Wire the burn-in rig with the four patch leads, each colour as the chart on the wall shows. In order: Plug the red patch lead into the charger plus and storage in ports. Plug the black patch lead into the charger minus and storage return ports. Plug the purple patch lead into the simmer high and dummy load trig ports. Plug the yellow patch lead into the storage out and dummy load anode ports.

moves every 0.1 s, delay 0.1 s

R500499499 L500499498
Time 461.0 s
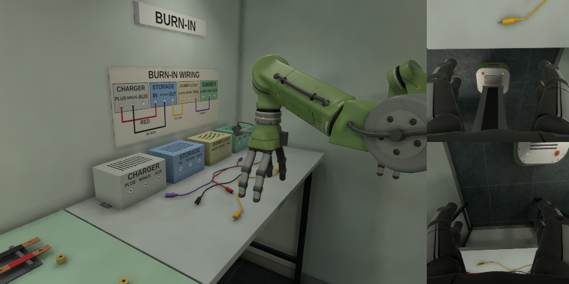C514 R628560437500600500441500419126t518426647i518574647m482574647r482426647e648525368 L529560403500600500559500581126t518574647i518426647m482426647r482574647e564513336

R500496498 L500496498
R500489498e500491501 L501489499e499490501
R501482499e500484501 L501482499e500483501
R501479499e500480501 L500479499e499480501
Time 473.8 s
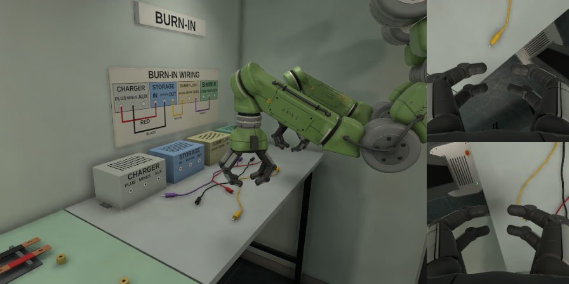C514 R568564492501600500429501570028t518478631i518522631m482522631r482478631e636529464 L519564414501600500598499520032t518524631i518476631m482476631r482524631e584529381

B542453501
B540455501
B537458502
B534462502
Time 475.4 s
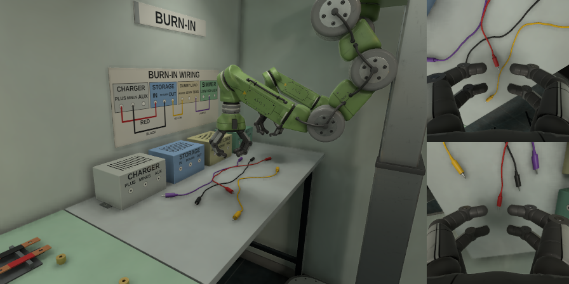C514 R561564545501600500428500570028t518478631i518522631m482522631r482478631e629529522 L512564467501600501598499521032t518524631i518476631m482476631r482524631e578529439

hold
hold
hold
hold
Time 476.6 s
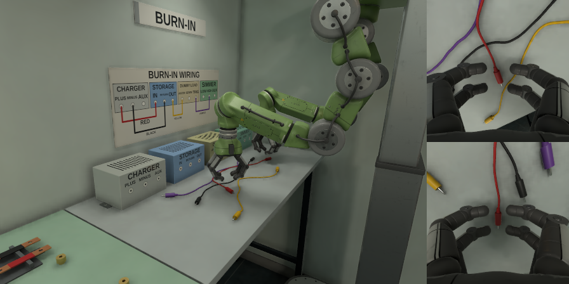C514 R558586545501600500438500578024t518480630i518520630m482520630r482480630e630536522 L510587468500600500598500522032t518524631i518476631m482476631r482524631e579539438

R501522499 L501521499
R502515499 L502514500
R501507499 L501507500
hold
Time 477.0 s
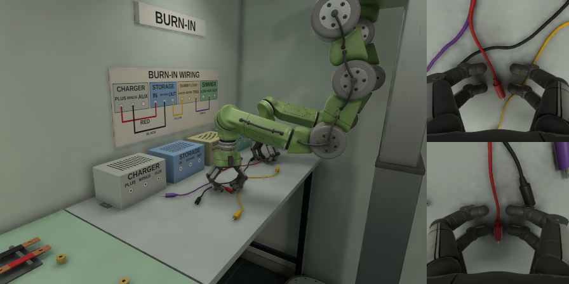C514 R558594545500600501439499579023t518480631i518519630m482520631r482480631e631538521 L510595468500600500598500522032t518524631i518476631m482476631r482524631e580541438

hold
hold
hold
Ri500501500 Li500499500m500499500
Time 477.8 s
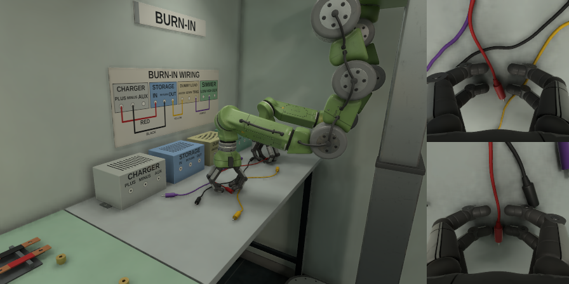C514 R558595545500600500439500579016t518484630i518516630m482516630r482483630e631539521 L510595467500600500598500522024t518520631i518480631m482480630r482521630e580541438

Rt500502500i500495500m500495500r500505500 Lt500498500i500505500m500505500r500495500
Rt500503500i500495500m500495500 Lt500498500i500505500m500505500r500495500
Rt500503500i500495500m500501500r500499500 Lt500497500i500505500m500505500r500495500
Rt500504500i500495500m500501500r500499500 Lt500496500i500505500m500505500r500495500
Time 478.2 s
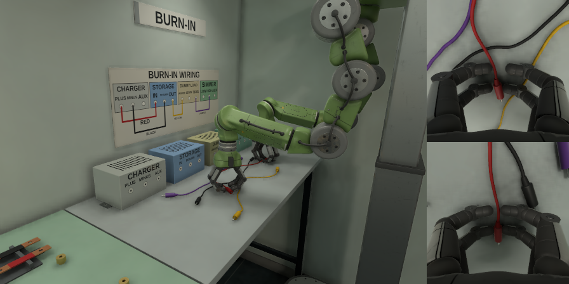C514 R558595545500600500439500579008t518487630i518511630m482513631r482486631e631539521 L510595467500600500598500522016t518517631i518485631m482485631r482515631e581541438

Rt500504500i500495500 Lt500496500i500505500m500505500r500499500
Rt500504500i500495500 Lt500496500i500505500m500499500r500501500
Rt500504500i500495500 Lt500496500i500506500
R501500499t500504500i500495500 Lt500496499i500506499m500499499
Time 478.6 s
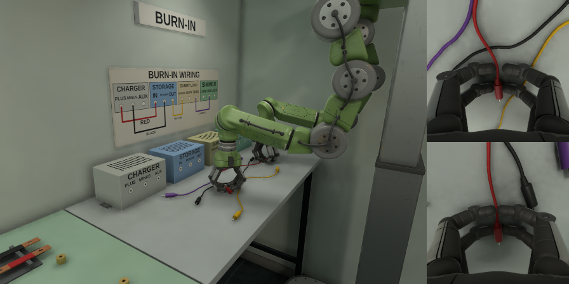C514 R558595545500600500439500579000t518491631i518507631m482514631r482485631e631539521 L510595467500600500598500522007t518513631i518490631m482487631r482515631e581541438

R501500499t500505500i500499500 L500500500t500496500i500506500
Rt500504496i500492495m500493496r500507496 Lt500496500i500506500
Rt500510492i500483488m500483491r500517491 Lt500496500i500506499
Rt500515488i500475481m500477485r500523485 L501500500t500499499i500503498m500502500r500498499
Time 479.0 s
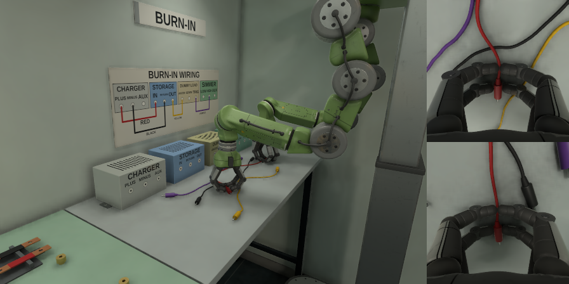C514 R558595545500600500439500579000t518492631i518507631m482512630r482487630e631539521 L510595467500600500598500522000t518510632i518494632m482486630r482515631e580541438

Rm500478485r500523485 Lt500493494i500513491m500512494r500488493
Rm500479486 Lt500487490i500521484m500520488r500480487
Lt500484488i500524480m500523484r500477484
Lm500522485r500478486
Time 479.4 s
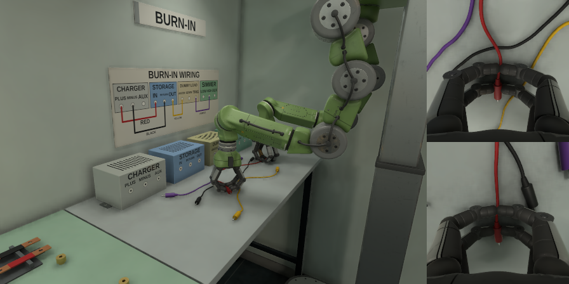C514 R558595545500600500439500579000t519493630i518505630m482511629r482488629e631539521 L510595467500600500598500522000t518509630i518496631m482489630r482512629e581541438

Rt500515489
R501498500 L501497500
R500494499m500479486 L501492501t500485490i500523482
R499488499i500476482 L500484502
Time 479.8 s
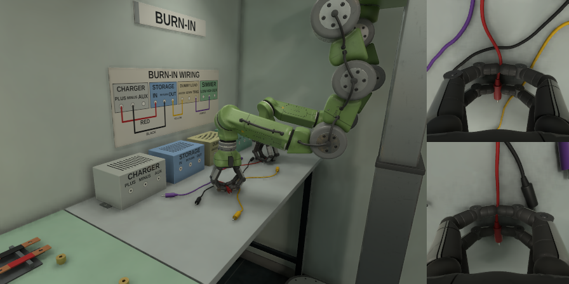C514 R558594545500600500439500579000t519493630i518506630m482511629r482488629e631539521 L510594468500600500597500522000t518508630i518496630m482489629r482512629e581541438

R499480498 L499471503500501500500
R497472496500499500500 L498464504499504500500
R494469493500495500500 L496467503499510500500
R492471491500491500500 L495475500500515500500
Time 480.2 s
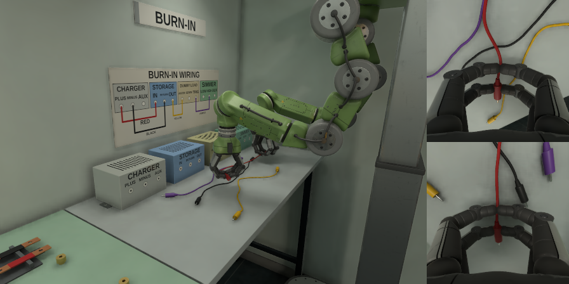C514 R556585543500600500438499578000t519492631i518506631m482511629r482488629e630537522 L509582469500600500598501517000t518508630i518496631m482489629r482512629e578539439

R491478490500488499500 L494484498500517499500
R490486490500486499500 L494490497500518499500
R490491490499485500500 L493494496500519500500
R490494489499485500500 L494497495500519500500
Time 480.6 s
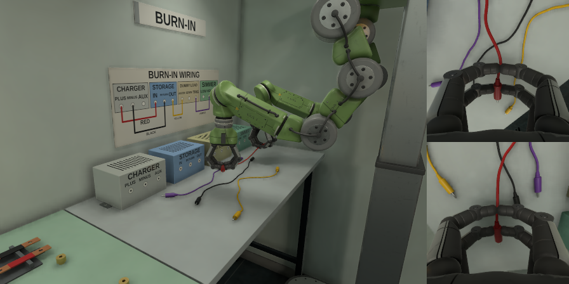C514 R552576539500600500424500565000t519492631i518506631m482511629r482488629e625534523 L506575468500600500600500491000t518508630i518496631m482489629r482512629e574536440

R491496489500485500500 L495498495500519500500
R491497490500484501500 L495498496500519500500
R492498490500484500500 L494499495500518501500
R492498490500485500500 L494499495500518501500
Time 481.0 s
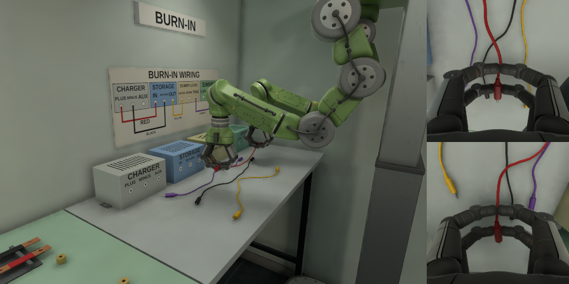C514 R547575535500600500411500545000t519492631i518506631m482511629r482488629e621532523 L503575466500600500593500463000t518508630i518496631m482489629r482512629e572534441

R491499490500485500500 L494499496500519500500
R491499490500485501500 L494498496499519500500
R491499491499485501500 L495498495499519500500
R491498491499484500500 L495498495500519501500
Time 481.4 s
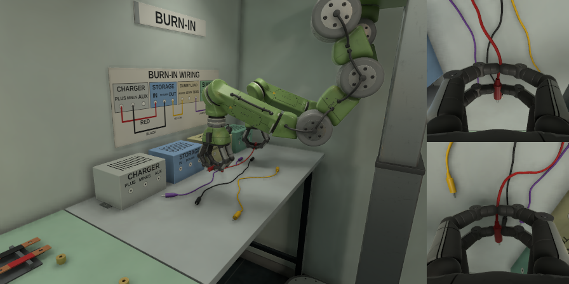C514 R543575531500600500403500524000t519492631i518506631m482511629r482488629e618531523 L500574465500600499579500438000t518508630i518496631m482489629r482512629e571533441

R492498490500484500500 L495499495500518501500
R492499490500485501500 L494499496500518500500
R491499490500485501500 L494499496500519500500
R491499490500485500500i500476481 L494498495500519500500
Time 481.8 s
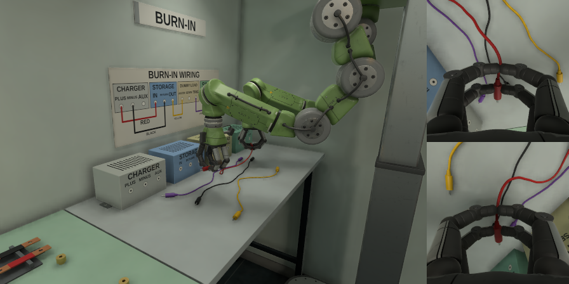C514 R539574526500600500400500500000t519492631i518506631m482511629r482488629e614530522 L497574463500600500558500419000t518508630i518496631m482489629r482512629e569532442

R492499490500485500500 L495498495500519500500
R492498490500484500500 L495499496500519500500
R492498490500485500500 L495499496500518500500
R491499490500485501500 L494498496500518501500
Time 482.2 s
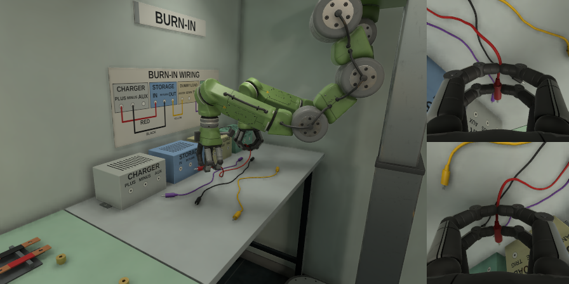C514 R535574522500600500403501476000t519492631i518506631m482511629r482488629e610529521 L494574461500600500532500405000t518508630i518496631m482489629r482512629e567530442

R491499490499485501500 L494498496500519501500
R492499491499484500500 L495499495500519500500
R492498491500484500500e494499499 L495499495500519500500e495492500
R492498490500485501500 L495498496500519500500
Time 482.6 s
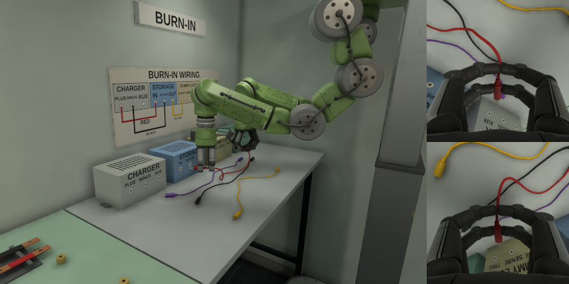C514 R530574518500600500411500454000t519492631i518506631m482511629r482488629e606527520 L491574459500600500504500400000t518508630i518496631m482489629r482512629e565529442

R491498490500485500500 L495498496500519500500
R492499490500485500500 L495499496500518501500
R492499490500485501500 L494498495500518501500
R492499491500485501500 L494498495500519500500
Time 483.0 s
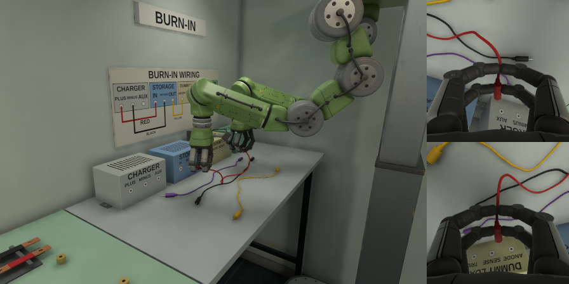C514 R526573513500600500424500435000t519492631i518506631m482511629r482488629e602526519 L488574457500600500476500403000t519508630i518496631m482489629r482512629e563526442

R491498491500485500500 L495498496499519500500
R492498491500486500500 L495499497499517500500
R494499493500488500500 L496498497500514501500
R497499496500492500500 L498498498500510501500
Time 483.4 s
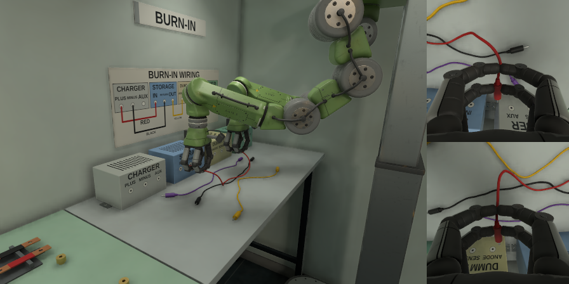C514 R522573509500600500440500420000t519493631i518506631m482511629r482488629e598524518 L485573455500600500451500413000t519508630i518496631m482489629r482512629e561524442

L500499499500505500500
R501499499499499501500
hold
R502500501500500500500
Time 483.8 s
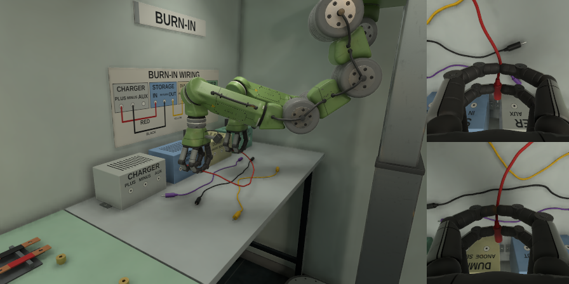C514 R521573508500600500445499417000t519493631i518505631m482511629r482488629e597524517 L485573454500600500445500417000t519508630i518496631m482489629r482512629e560524442

hold
hold
R501499500 L502499500
hold
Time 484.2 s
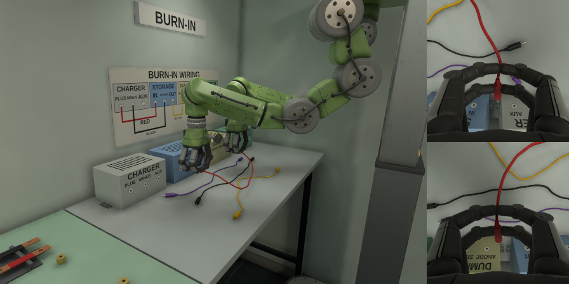C514 R521573509500600500445500417000t519492631i518506631m482511629r482488629e597524517 L485573455500600500445500416000t519508630i518496631m482489629r482512629e560524442

L502499501
hold
hold
hold
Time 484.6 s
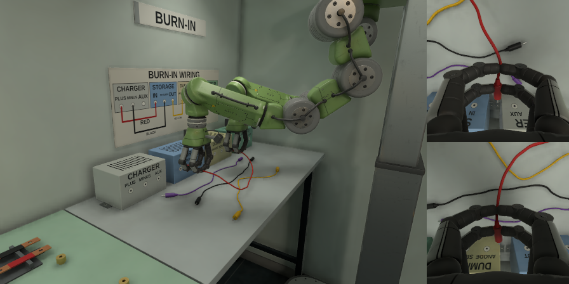C514 R521573509500600500445500417000t519492631i518506631m482511629r482488629e597524517 L485573455500600500445500416000t519508630i518496631m482489629r482512629e560524442

hold
B500501500
B500503500
B500504500
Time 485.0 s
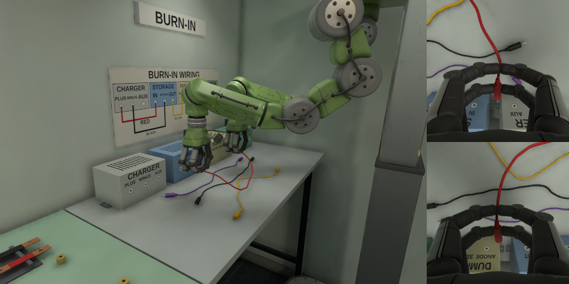C514 R521573508500600500445500417000t519492631i518505631m482511629r482488629e597524517 L485573455500600500445500416000t519508630i518496631m482489629r482512629e560524442

B501506500
B501507500
B501508500
B501509500
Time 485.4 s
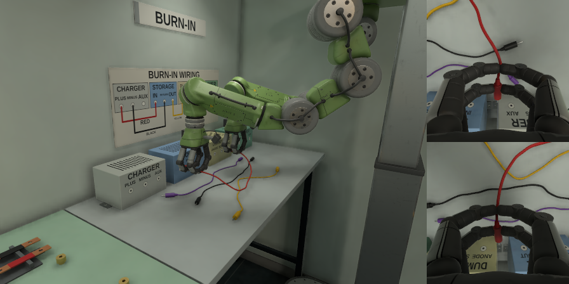C514 R519573506500600500445500417000t519492631i518505631m482511629r482488629e595524515 L483573453500600500445500416000t519508630i518496631m482489629r482512629e558524440

B501510500
B501510500
B501510500
B501510500
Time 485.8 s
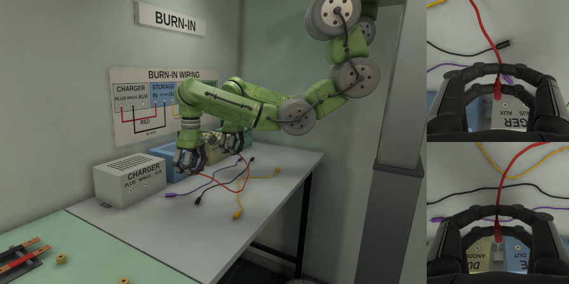C514 R516573503500600500445500417000t519492631i518505631m482511629r482488629e592524512 L480573449500600500445500416000t519508630i518496631m482489629r482512629e556524437

B501510500
B501509500
B501507500
B500506500
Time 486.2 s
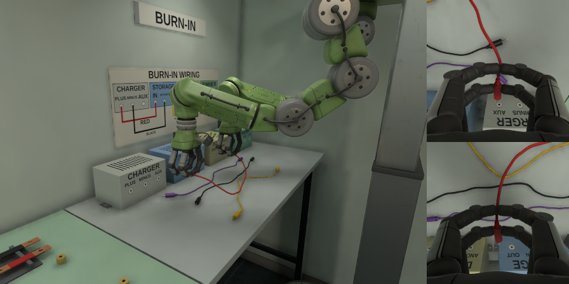C514 R513573500500600500445500417000t519492631i518505631m482511629r482488629e589524509 L478573446500600500445500416000t519508630i518496631m482489629r482512629e553524434

B500505500
B500504500
hold
hold
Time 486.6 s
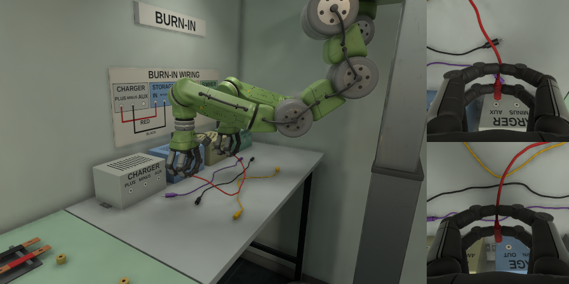C514 R512573498500600500445500417000t519492631i518505631m482511629r482488629e588524507 L477573444500600500445500416000t519508630i518496631m482489629r482512629e552524432

B501502500
B501504500
B501506500
B500507500
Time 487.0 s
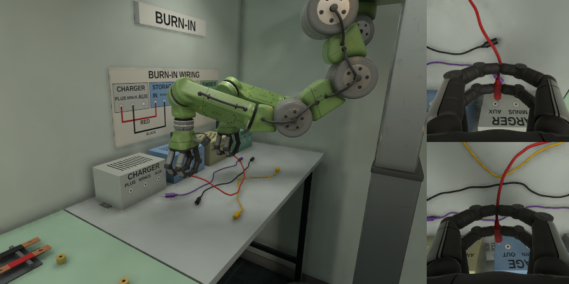C514 R512573498500600500445500417000t519492631i518505631m482511629r482488629e587524506 L476573444500600500445500416000t519508630i518496631m482489629r482512629e551524432

B501509500
B501510500
B501510500
B501509500
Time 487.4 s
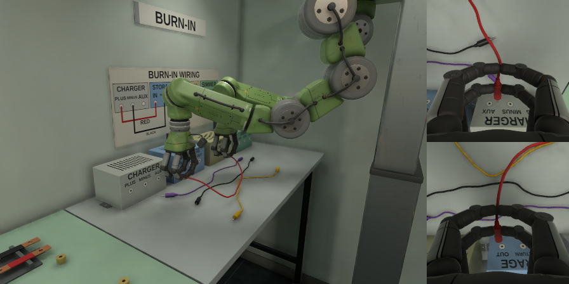C514 R509573494500600500445500417000t519492631i518505631m482511629r482488629e585524504 L473573441500600500445500416000t519508630i518496631m482489629r482512629e549524429

B501508500
B501508500
B500507499
Lm500522485 B500505499
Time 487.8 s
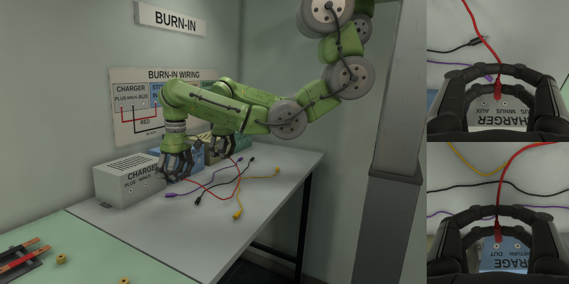C514 R507573492500600500445500417000t519492631i518505631m482511629r482488629e583524501 L471573438500600500445500416000t518507630i518497630m482489629r482512629e546524426

hold
hold
Lt500486490
hold
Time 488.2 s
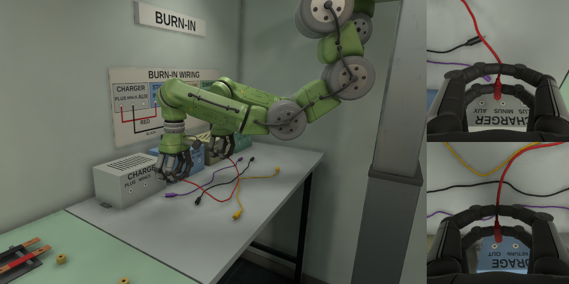C514 R506573491500600500444500417000t519492631i518505631m482511629r482488629e582524500 L470573437500600500445500417000t518507630i518497630m482489629r482512629e545524425

hold
hold
hold
R501499499
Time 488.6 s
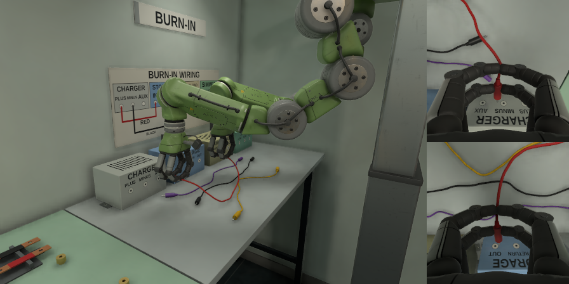C514 R506573491500600500444500417000t519492631i518505631m482511629r482488629e582524500 L470573437500600500445500417000t518507629i518497630m482489629r482512629e545524425

R497499496 L498499497
R492500491 L494499493
R483501482 L486500487
R474501473 L478502481r500478486
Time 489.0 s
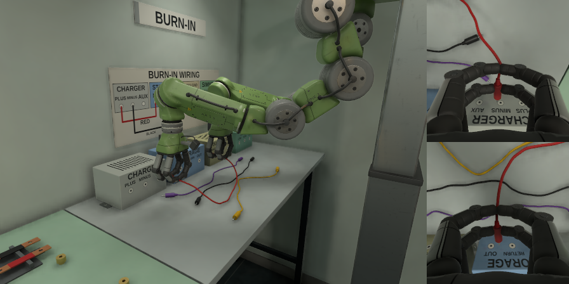C514 R503573488500600500444500417000t519492631i518505631m482511629r482488629e580523499 L468573435500600500445500417000t518507630i518497630m482489629r482512629e544524425

R468502467 L471506477
R466506467 L469511478
R469515478 L474518487
R475523492 L481522499
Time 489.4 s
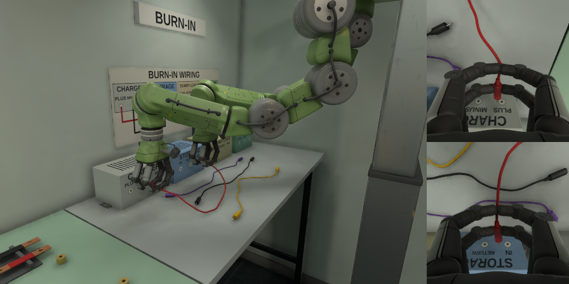C514 R489576475501600500444501417000t519492631i518505631m482511629r482488629e566518492 L455577426501600500445501417000t518507630i518497630m482489629r482512629e533523423

R484521502 L490517505
R492514505 L496510506499501501500
R499507504 L500504503
hold
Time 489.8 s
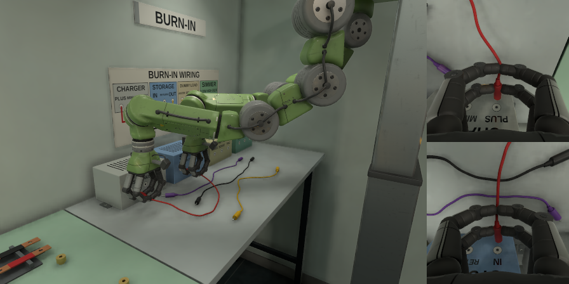C514 R482584475501600500444500417000t519492631i518505631m482511629r482488629e558514491 L450584427501600499444500417000t518507630i518497630m482489629r482512629e528524424

hold
L501499500i500523481
hold
Lt500485489
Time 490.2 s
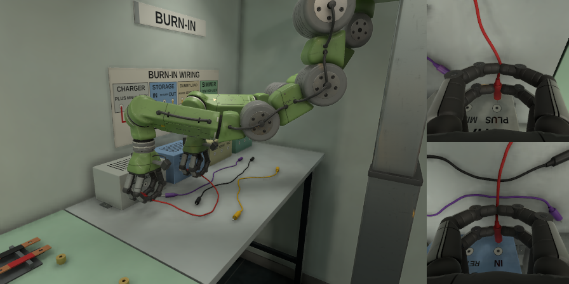C514 R482584475500600500444500417000t519492631i518505631m482511629r482488629e558515491 L450584427500600500444500417000t518508630i518496631m482489629r482512629e528525424

R501499501
hold
hold
hold
R498499502500503501500 L498499502
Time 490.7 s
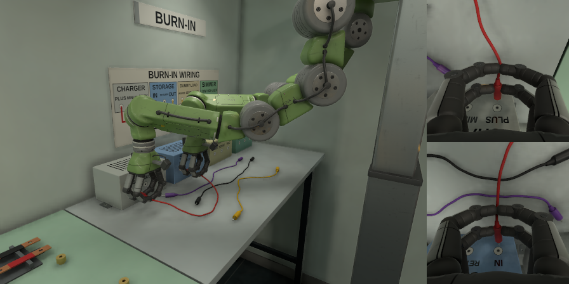C514 R482584475500600500444500417000t519492631i518505631m482511629r482488629e558515491 L450584427500600500444500417000t518507630i518496631m482489629r482512629e528525424

R494499504501506501500 L495499504501501500500
R494500505500505500500 L494499505
R495500505500502500500 L495500504
R497499504 L496499504
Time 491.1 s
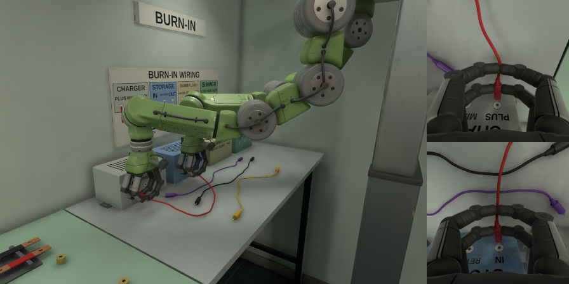C514 R480584476500600500440500420000t519492631i518505631m482511629r482488629e556513491 L448584429500600500443500418000t518507630i518496631m482489629r482512629e525524424

R496498504 L497498504500500501500
R496499504 L497498504
R497499504 L496499504
R498499503 L497499503
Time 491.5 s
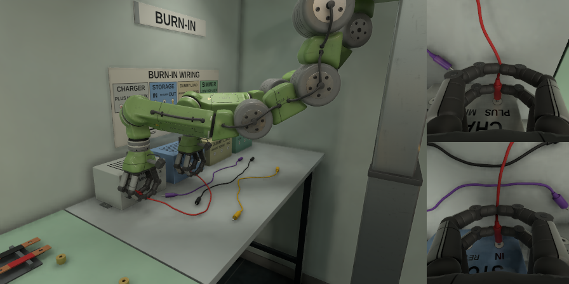C514 R478585478500600501439500420000t519492631i518505631m482511629r482488629e553511492 L446584430500600500443500418000t518507630i518496631m482489629r482512629e524524425

hold
R500499501
hold
R500499501 L500499501
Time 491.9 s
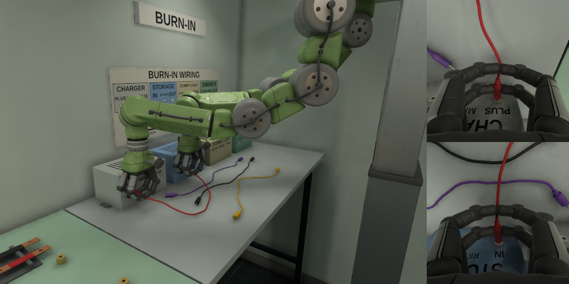C514 R477585478500600501439500420000t519492631i518505631m482511629r482488629e553510492 L445585431500600500443500418000t518507630i518496631m482489629r482511629e523523425

R497499503 L497499503
R494499506 L494499505
R492499507 L491499507
R492499507 L491499507
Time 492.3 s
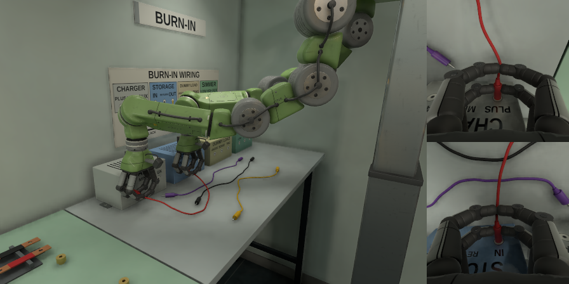C514 R476585479500600500439500420000t519492631i518505631m482511629r482488629e551509492 L444585432500600500443500418000t518508630i518496631m482489629r482511629e521523425

R492499507 L491498506
L492498506
R495500505 L495499504m500523485
R497499503 L497499502
